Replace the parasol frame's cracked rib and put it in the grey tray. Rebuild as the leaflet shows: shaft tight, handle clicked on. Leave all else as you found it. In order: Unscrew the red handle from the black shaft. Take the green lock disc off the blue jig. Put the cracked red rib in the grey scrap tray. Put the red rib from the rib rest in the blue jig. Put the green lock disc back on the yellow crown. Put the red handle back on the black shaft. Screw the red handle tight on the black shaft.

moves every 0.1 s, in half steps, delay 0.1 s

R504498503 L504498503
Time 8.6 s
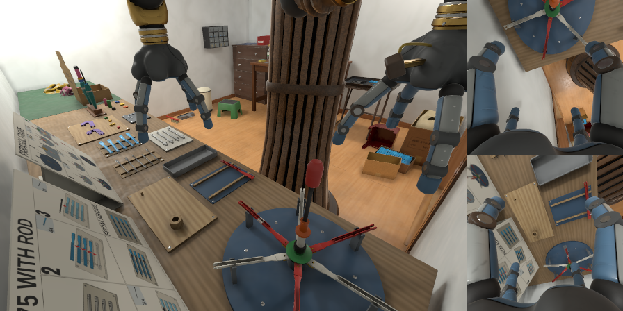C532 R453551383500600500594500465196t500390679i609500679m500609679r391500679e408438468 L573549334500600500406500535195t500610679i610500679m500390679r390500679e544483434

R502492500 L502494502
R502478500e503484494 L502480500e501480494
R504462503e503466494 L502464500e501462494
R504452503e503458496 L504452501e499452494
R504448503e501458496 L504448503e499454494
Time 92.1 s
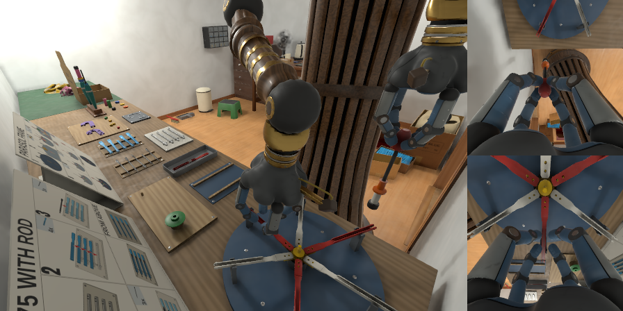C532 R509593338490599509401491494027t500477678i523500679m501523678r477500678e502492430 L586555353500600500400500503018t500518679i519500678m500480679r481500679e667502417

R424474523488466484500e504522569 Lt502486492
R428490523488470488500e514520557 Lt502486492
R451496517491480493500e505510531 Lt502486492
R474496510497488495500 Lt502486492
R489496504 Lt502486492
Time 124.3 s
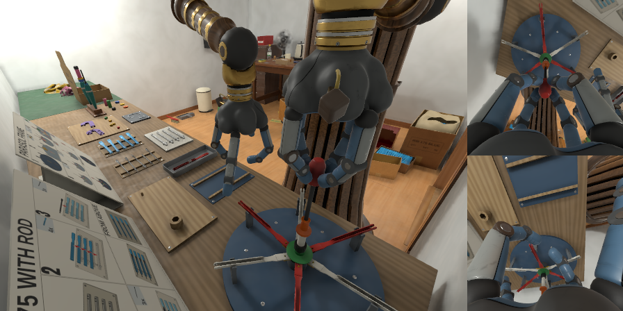C532 R499581373500600500597500477027t500477662i646500657m500523663r354500658e456468458 L529552321500600500408500460020t500519678i519500678m500480678r480500678e601491397

L502496500500510502500t500486492
L504496501500546502500
L504498503500582500500m500520489r520500489
L504498501500596500500
L504498501500600500500
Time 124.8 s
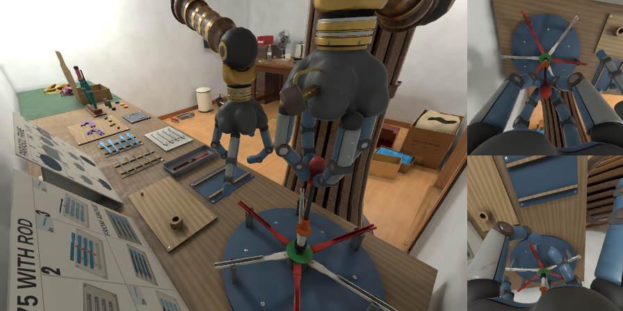C532 R499581374500600500597500477027t500477662i646500657m500523663r354500658e456468459 L529551321500600500401500511019t500519678i519500678m500480678r480500678e603491395

L504498501500600500500
L504498501500600500500
L504498503502600500500
L504498503502600500500
L502498500500600500500
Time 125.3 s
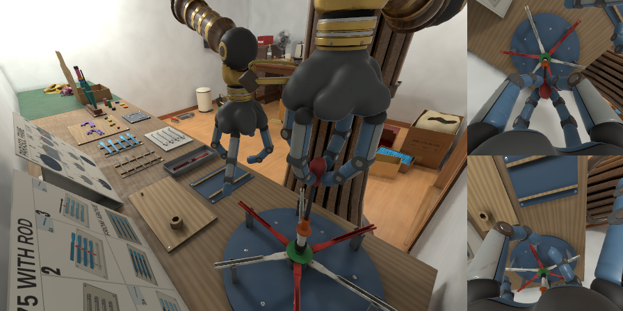C532 R499581373500600500597500477027t500477662i646500657m500523663r354500658e456468459 L530551321500600500452500588019t500519678i518500678m500480678r480500678e606492391

L502498500500600500500
L504498501500598500500
L504498501500598500500
L502498502502600500500
L502498500502600500500
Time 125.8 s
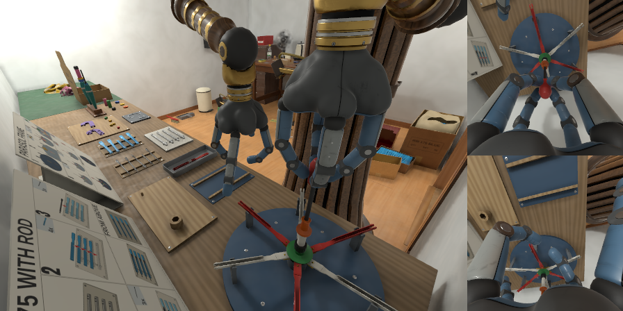C532 R499581373500600500597500477027t500477662i646500657m500523663r354500658e456468459 L529551321500600500543500590019t500519678i518500678m500480678r480500678e609492388

L504498501500600500500
L504498501500600500500e501498492
L504498503500600500500
L502498502500600500500
L502498500500600500500
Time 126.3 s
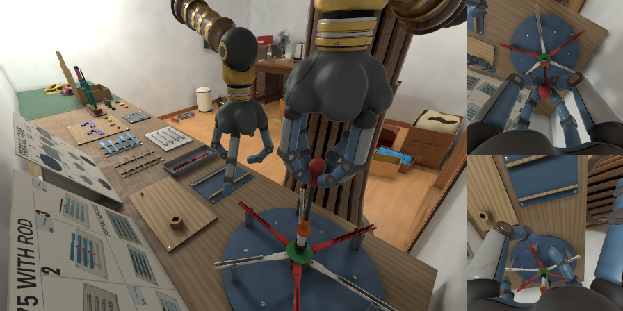C532 R499581373500600500597500477027t500477662i646500657m500523663r354500658e456468459 L529552321500600500599500517019t500519678i518500678m500480678r480500678e611492386

L504500501500600500500
L504498501500598500500
L504498503500598500500
L504498501500600500500
L504498501500600500500
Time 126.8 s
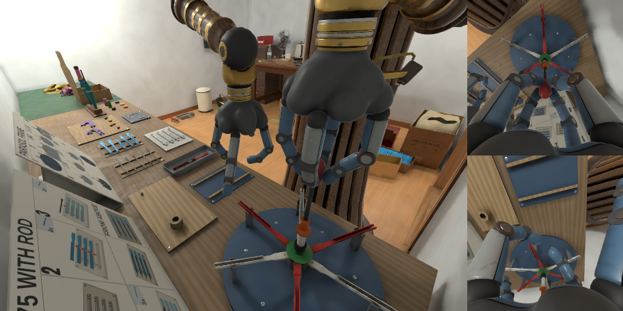C532 R499581373500600500597500477027t500477662i646500657m500523663r354500658e456468459 L529552321500600500571500430019t500519678i518500678m500480678r480500678e614492382

L502498500500600500500
L502498500500600500500t500488493i482500490m500518490r518501490
L504498501500600500500t500495497i492500496m500508496r508500496
L504498501500600500500t500501500i501500500m500499500r500499500
L504500503500576500500r499500500
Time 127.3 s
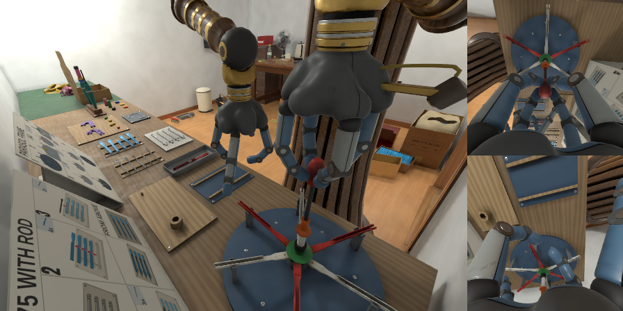C532 R499581373500600500597500477027t500477662i646500657m500523663r354500658e456468459 L529552321500600500484500401021t500520678i520500678m500479678r479500678e616491378

L504500503500536500500t500501500i501500500m500499500r499500500
Lt500502500i502500500m500498500r498500500
Lt500503500i503500500m500497500r497500500
hold
Lm500499500
